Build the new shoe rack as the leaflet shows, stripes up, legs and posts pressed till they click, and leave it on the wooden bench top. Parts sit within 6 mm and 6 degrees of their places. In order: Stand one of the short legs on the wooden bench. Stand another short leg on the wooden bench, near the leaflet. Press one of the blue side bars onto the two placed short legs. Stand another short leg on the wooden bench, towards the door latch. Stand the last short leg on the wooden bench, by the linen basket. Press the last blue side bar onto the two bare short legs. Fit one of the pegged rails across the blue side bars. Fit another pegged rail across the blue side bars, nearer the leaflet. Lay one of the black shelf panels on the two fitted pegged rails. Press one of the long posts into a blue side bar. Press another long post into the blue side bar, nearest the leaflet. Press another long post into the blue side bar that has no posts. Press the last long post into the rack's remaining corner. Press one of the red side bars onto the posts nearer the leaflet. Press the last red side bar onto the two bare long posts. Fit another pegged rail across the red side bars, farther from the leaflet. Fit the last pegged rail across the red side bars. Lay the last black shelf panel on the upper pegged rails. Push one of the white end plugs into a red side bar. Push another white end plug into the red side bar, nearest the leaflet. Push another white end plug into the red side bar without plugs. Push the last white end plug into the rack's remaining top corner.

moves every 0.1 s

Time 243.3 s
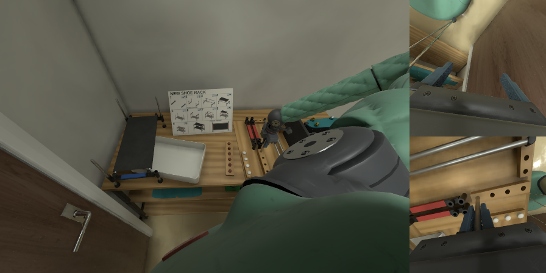C550 R588688390500600500505500400012e655536347 L424743205475587542410495456110e447622080 E462550

hold
hold
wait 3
R499489499
R499478499
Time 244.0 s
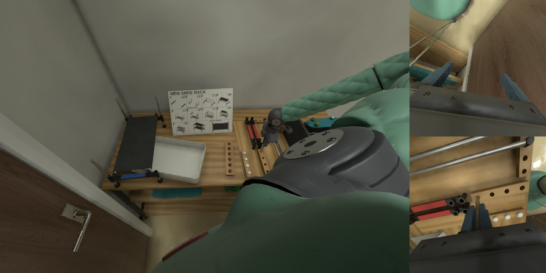C550 R588685390500600500504500400011e656535346 L424743205474587542410495456110e446622080 E462550

R499467499
R497462499e507479483
R491467496500499500500
R482477494500498500500
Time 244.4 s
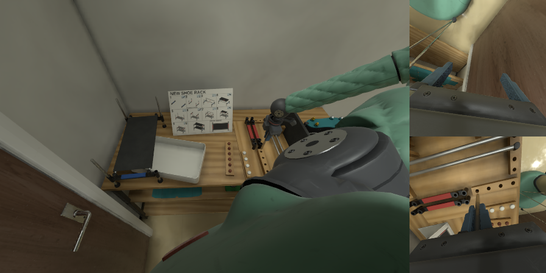C550 R585671389500600500505500400011e658527341 L424742205474587542410495456110e446622080 E462550

R469487491500496500500
R458494489500495500500
R452496487500495500500
R448495485500495500500
